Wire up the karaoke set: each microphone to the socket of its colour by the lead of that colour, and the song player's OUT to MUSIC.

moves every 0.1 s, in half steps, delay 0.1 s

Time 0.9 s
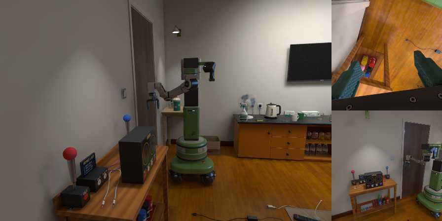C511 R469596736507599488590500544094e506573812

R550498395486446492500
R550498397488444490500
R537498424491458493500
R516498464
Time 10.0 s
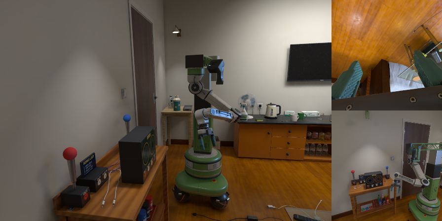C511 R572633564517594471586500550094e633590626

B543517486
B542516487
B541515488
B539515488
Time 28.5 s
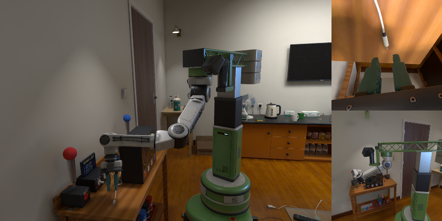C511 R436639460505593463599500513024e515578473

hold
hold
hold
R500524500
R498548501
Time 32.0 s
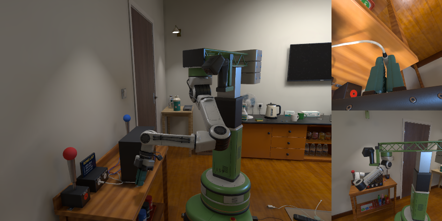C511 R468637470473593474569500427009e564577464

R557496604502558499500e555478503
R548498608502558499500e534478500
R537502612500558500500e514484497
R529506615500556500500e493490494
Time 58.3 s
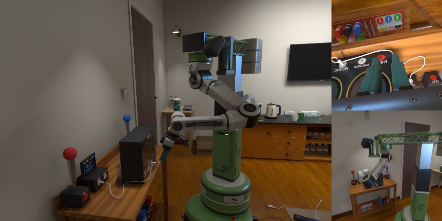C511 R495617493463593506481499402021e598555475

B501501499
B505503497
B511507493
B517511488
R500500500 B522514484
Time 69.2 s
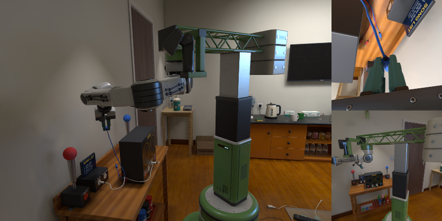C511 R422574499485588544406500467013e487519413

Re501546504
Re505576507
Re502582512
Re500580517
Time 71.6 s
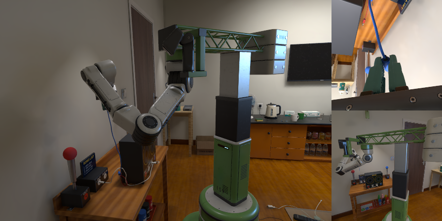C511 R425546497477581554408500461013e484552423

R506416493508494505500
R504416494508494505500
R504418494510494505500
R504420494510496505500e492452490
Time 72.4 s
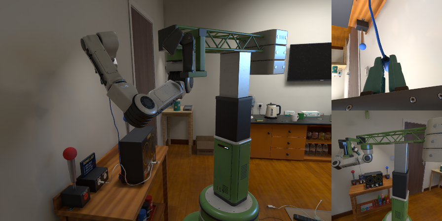C511 R427511494468571562411500454013e480534418

hold
hold
hold
hold
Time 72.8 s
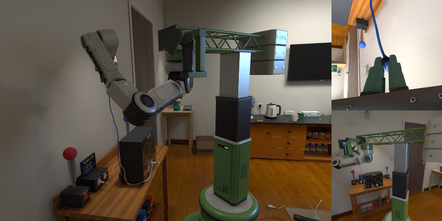C511 R427510494467571562411500454013e480533418

R505480492503500501500
R508460482506502504500
R510448475508502503500
R510446475508502503500
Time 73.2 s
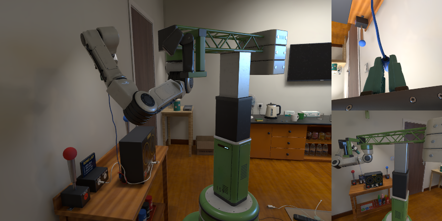C511 R428506492467569564411500454013e480531417

R512442474508502503500
R512440476508502503500
R510442477508502503500e508468493
R510442477508502505500
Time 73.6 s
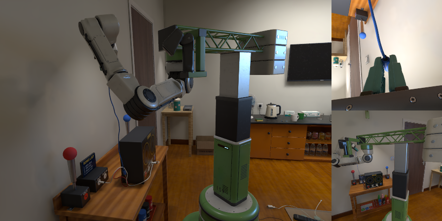C511 R430494486466565568411500455013e481527416

R510442477508502505500
R509442479508500503500
R506448483506500504500
R507456484505502502500
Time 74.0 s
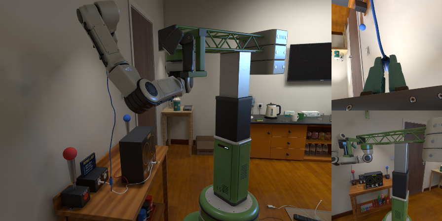C511 R432482481465560572410500456013e482521415

R503474490
hold
hold
hold
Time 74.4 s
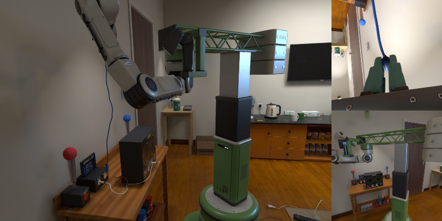C511 R433476479465558574410500457013e482517415

hold
hold
hold
hold
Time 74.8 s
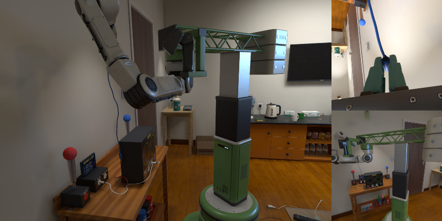C511 R433477479465558574410500457013e482517415

hold
hold
hold
hold
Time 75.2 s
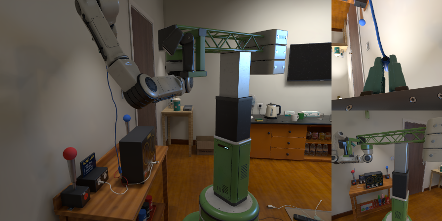C511 R433477479465558574410500457013e482517415

hold
hold
hold
hold
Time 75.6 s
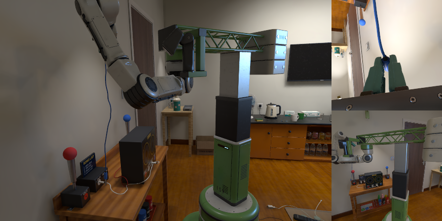C511 R433477479465558574410500457013e482517415

hold
hold
hold
hold
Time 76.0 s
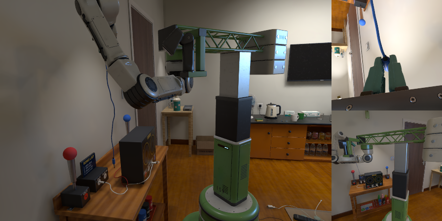C511 R433477479465558574410500457013e482517415

hold
hold
hold
hold
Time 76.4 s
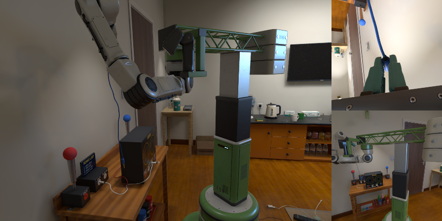C511 R433477479465558574410500457013e482517415

hold
hold
hold
hold
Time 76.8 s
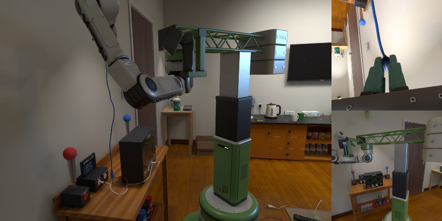C511 R433477479465558574410500457013e482517415

hold
R478498515
R452496531
R431498550e457478521
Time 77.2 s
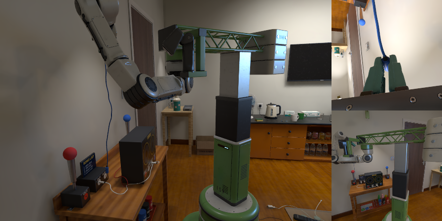C511 R431476480465558574410500457013e481517415

R426498565
R435500583498498501500
R447504597
R469506604
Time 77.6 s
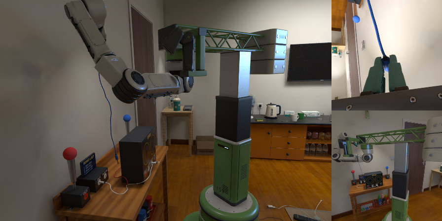C511 R417476493465558573410500457013e470512421

R484508609e457484534
R494510612503500501500e462480534
R498512612
R500516611
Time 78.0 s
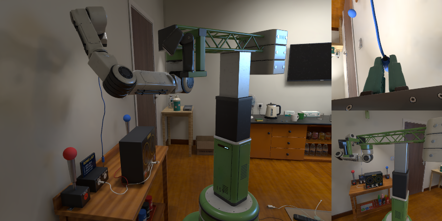C511 R412478516465558573410500457013e460508429

R502520611
R506524609
R509530608500498500500e463482544
R509534606e466480545
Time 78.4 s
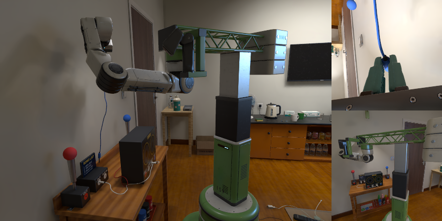C511 R412483539465558573410500457013e451505439

R510536603500498500500
R512538603500498500500
R514538604500498500500
R516540603498498501500
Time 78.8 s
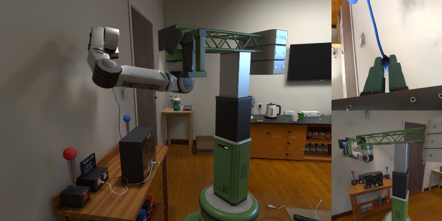C511 R414490561464558573411500455013e443501450

R519544600497498499500e469476570
R523546598497498499500
R526548597497498499500
R534548594497500499500
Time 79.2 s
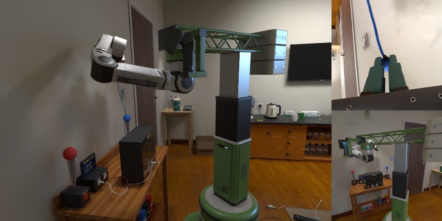C511 R418500582463559571411500454013e436497465

R541550589495500498500
R550550581494500496500e485482583
R560550571492498497500
R575548550492498495500
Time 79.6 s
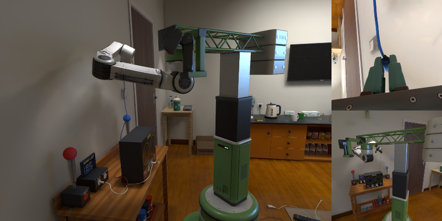C511 R426510601464562569411500454013e432494482

R590546534489498494500
R602542514487498494500e504470561
R607538504487498494500e508466559
R608538497486498492500e509472563
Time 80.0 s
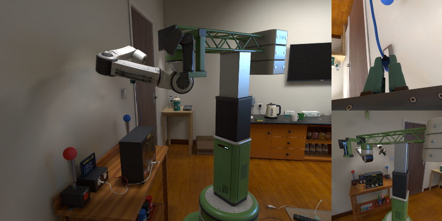C511 R441519609465568565412500452013e431490497

R607540493486498491500e511478569
R606542491486498492500e515480572
R605544488486496492500e517484577
R603548484486496492500e520488580
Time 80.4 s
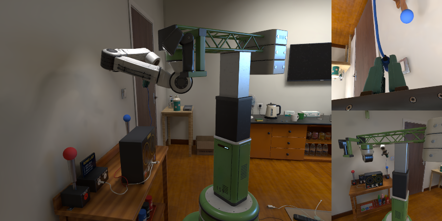C511 R466529608468576556413500451013e434484511

R600552481486494492500e521492584
R592562478488490492500e527500588
R584570474488484492500
R570582471491476493500
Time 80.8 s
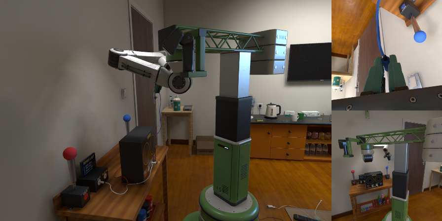C511 R487540604469582548416500446013e438483529

R557592470493468494500
R542600469493462494500e534548588
R532604471493458494500e533558580
R523606470496456495500e528570568
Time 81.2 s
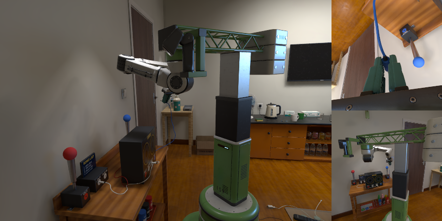C511 R499559598464586536429500429013e445490548

R518606468499454496500e524582557
R512606465499456496500e518590542
R508608465498460494500e515590528
R502608465498466494500
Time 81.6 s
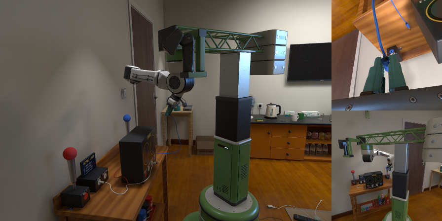C511 R503581591458588521455500411013e451507560

R496606463498474494500e499582496
R491604461498480494500e492576484
R487602460498486494500e489568476
R484602457498490494500e486566469
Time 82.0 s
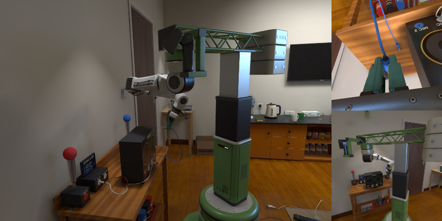C511 R503601585457590512473500404013e451524561

R480600458500492494500e486562463
R480598458500494494500e484558459
R480592460500496494500e485564450
R483576468499496496500e484568442
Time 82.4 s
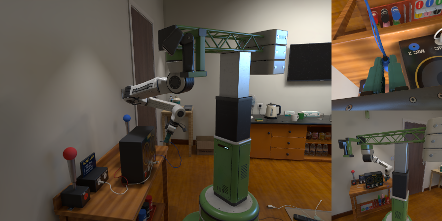C511 R499623576460591508480500402013e448537553

R489556476499496496500e489562442
R495530487e493536464
hold
hold
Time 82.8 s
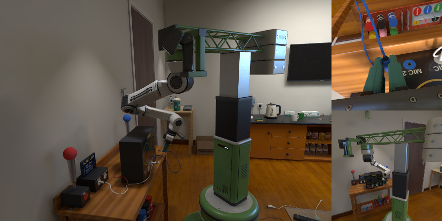C511 R496638570463593506483499401013e446549543

hold
hold
hold
hold
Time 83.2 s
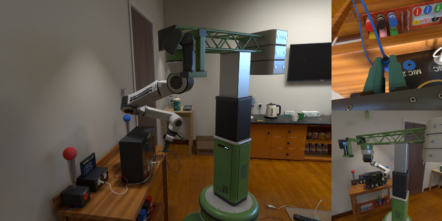C511 R496638570463593506483499402013e446549543

R493512481e493512477
R487526460e488532447
R485532450e487536439
R487528454e489530442
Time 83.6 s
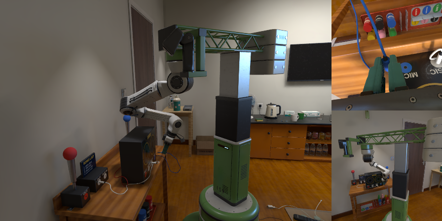C511 R494640566463593506483499402013e445552538

R488520468e492522452
R490512480e495516464
R491506493e495506481
R491502499503502501500
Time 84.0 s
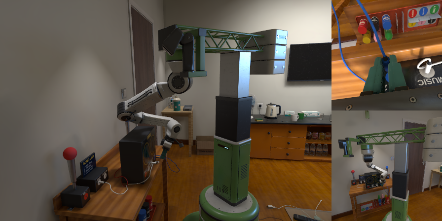C511 R492645559463593506483499402013e443557528

R486500503
R484498502500500500500
R488498502
hold
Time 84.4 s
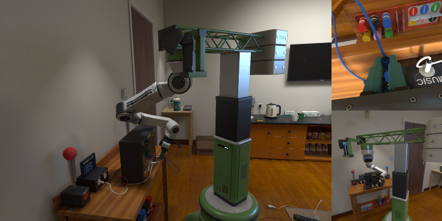C511 R490645559462592507482500402013e441556526

hold
hold
R490498502
R484498504
R482498505
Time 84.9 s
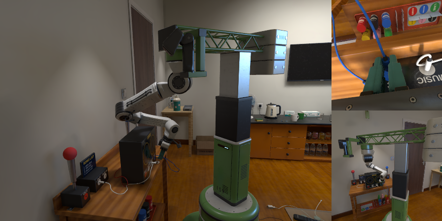C511 R488645559463593507482500402013e441555525

R482498505
R484498504
R484500504
R482500505
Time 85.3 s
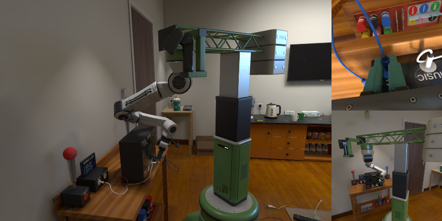C511 R486645559464593506482500402013e440554524

R479500506
R474500506
R472500506e493486498
R476500505e494486502
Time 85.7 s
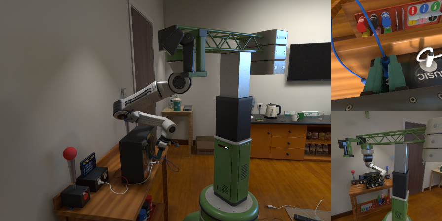C511 R485645560464593506482500402013e439553523

R478500504
hold
hold
R494498502501500502500
R503498501
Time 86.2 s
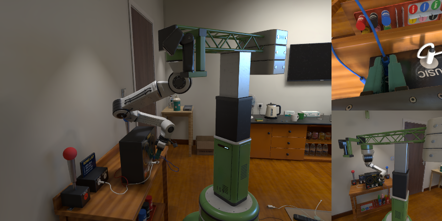C511 R483645560464593507482500402013e438551523

R504498500
R506498500500500500517
R503498501
R500498500
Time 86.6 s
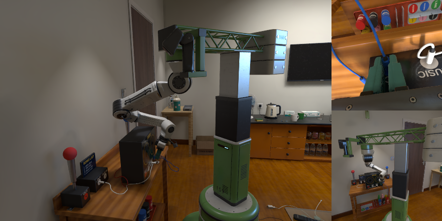C511 R483645560464593507482500402013e439552523

hold
hold
hold
hold
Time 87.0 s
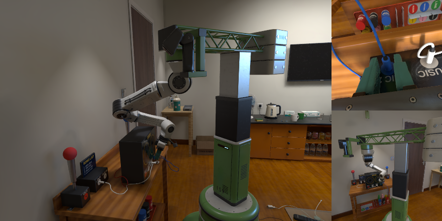C511 R483645560464593507482500402028e438552522

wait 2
R508474499e496488506
R518448495e493478509
R519434495e493476509
R518436497500498500500e495480510
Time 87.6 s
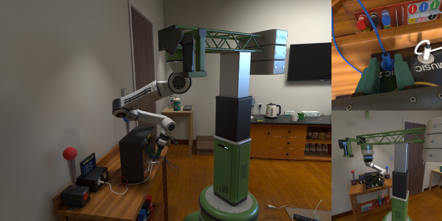C511 R484642560464593507482500402030e438550523

R520452512e501490519
R519470531500496500514e512500532
R519490561500496500500e522512545
R517502583500496500500e530516557
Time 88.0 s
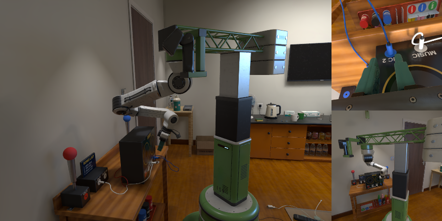C511 R489630562464593506484500401030e438547527

R509510591500496500500e530514555
R492510586500494500500e523506543
R469510576e511498524
R447512563501496502500e498490505
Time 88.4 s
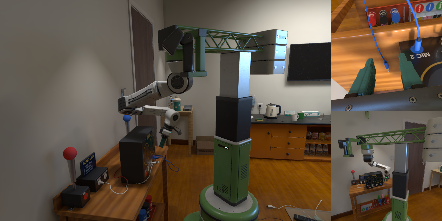C511 R490631580464593504487500401044e443550538

R421514545503496501500e485484484
R404514528503496501500e477480468
R405516509501496502500e475484458
R418520493e479490457
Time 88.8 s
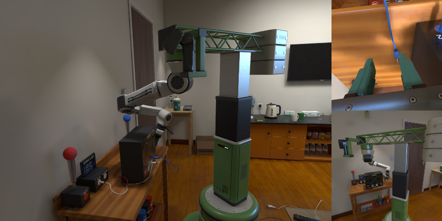C511 R475634590463593504490500400044e441547536

R441524486500498500500e486500465
R465526488e493506477
R486518492
hold
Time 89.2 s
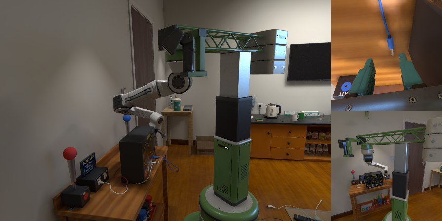C511 R462639588463593503492500400044e438546529

R500500500
hold
hold
Re498486511
Re498466529
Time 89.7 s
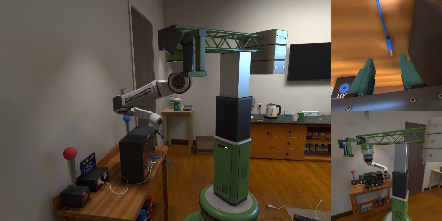C511 R462640588463593503492500400044e438547528

Re499446543
Re505442552
Re507440551
Re508450542
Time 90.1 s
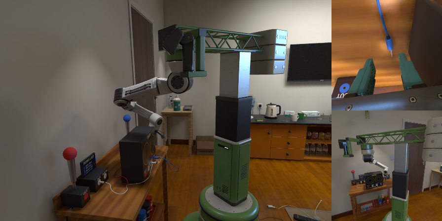C511 R462640588462593503492500400044e438537536

hold
hold
hold
R502526499e507516506
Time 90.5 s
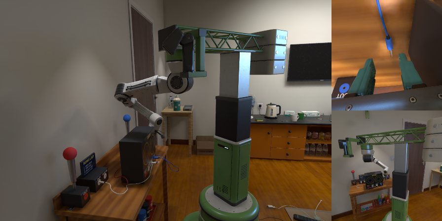C511 R462640588463593503492500400044e439531542

R502550499
R502558499e510554494
R500548500e509558484
R499536498e505540485
